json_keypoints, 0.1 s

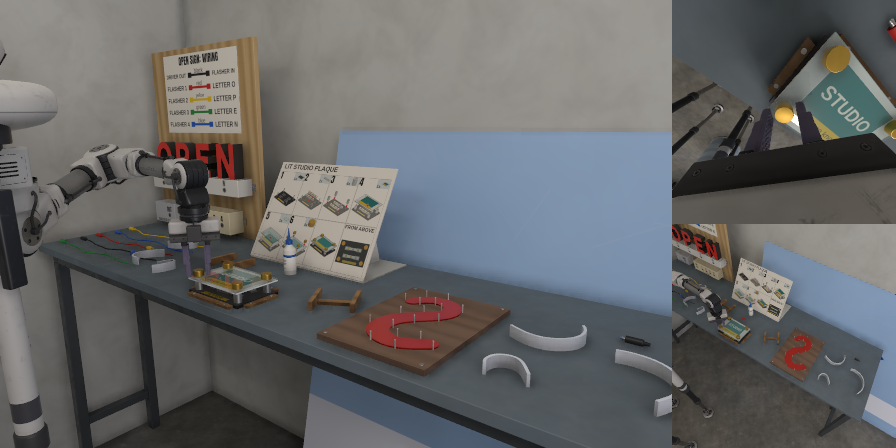R 489 -279 55, 0 0 -100, 58 -82 0, 33. Base. Camera -462 -1050 406, 90 39 -21, 40 -92 -2
{"arm": {"points": [488.7, -279.4, 174.7, 474.0, -257.7, 54.7, 504.5, -301.0, 54.8]}, "base": [0.0, 0.0, 0.000]}

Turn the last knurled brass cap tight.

{"arm": {"points": [489.5, -279.6, 174.6, 465.3, -269.0, 54.5, 514.2, -289.4, 54.6]}, "base": [-0.1, -0.1, 0.000]}
